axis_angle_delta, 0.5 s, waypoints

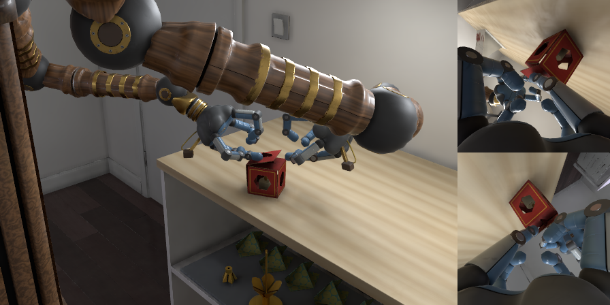R 660 -36 105, -39 68 -62, -31 54 79, 14, tips 0 0 179, 34 0 132, 0 34 132, -34 0 132. L 592 19 108, 41 -74 -53, -26 46 -85, 15, tips 0 1 179, 34 0 132, 0 -34 132, -34 0 132. Base. Camera -297 -961 725, 57 71 -42, 77 -64 -2

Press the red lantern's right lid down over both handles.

right position: 0.5 0.2 0.0; rotation: 0.01 0.02 1.00 3.8; gripper: 1.5; thumb: 0.0 -0.1 0.0; index: 0.0 0.0 0.0; middle: 0.0 0.0 0.1; ring: 0.0 0.0 0.0
left position: 0.0 -0.1 -0.1; rotation: 0.67 0.74 -0.01 0.6; gripper: 1.6; thumb: 0.0 0.0 0.1; index: 0.0 0.0 0.0; middle: 0.0 0.0 0.0; ring: 0.0 0.1 0.0
base: 0.0 0.0 0.0
